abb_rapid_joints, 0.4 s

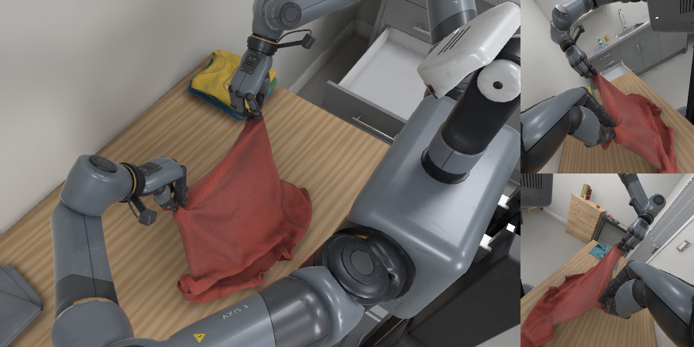R joints 89 82 -82 125 134 -53 -38, 433 -94 1105, -17 4 -98, 4 100 4, 0, tips 12 43 122, 23 46 123, 6 54 127, -13 48 121. L joints 103 92 -119 112 -30 56 103, 428 175 1102, -16 -7 -99, -7 100 -6, 0, tips 13 -37 124, 24 -49 124, 6 -52 126, -13 -48 121. Torso joints 731. Base. Camera 79 460 1864, 28 -47 -83, -82 -57 4
T_ROB_R: MoveAbsJ [89.0,81.8,-82.0,124.7,133.6,-52.6,-37.7], vmax, fine, tool0;
T_ROB_R: g_MoveTo 0.0;
T_ROB_R: Set_thumb [12.3,43.0,122.4];
T_ROB_R: Set_index [23.4,46.2,123.5];
T_ROB_R: Set_middle [5.6,53.5,126.6];
T_ROB_R: Set_ring [-12.6,47.9,121.1];
T_ROB_L: MoveAbsJ [103.4,92.1,-119.1,111.7,-30.4,55.6,103.0], vmax, fine, tool0;
T_ROB_L: g_MoveTo 0.0;
T_ROB_L: Set_thumb [13.5,-36.7,124.0];
T_ROB_L: Set_index [23.6,-48.8,124.4];
T_ROB_L: Set_middle [5.6,-52.1,126.0];
T_ROB_L: Set_ring [-12.6,-48.0,121.4];
Set_torso [730.5];
Set_base [0.0,0.0,0.0];

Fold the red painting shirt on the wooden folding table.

T_ROB_R: MoveAbsJ [91.0,85.2,-79.8,125.5,138.8,-57.4,-37.4], vmax, fine, tool0;
T_ROB_R: Set_thumb [23.1,80.8,99.6];
T_ROB_R: Set_index [21.8,23.5,110.8];
T_ROB_R: Set_middle [5.6,37.6,116.9];
T_ROB_R: Set_ring [-13.1,48.3,121.1];
T_ROB_L: MoveAbsJ [106.3,92.6,-117.6,112.5,-30.3,59.8,107.5], vmax, fine, tool0;
T_ROB_L: Set_thumb [23.3,-79.8,99.5];
T_ROB_L: Set_index [21.8,-23.5,110.8];
T_ROB_L: Set_middle [5.6,-36.6,117.3];
T_ROB_L: Set_ring [-12.2,-48.0,121.4];
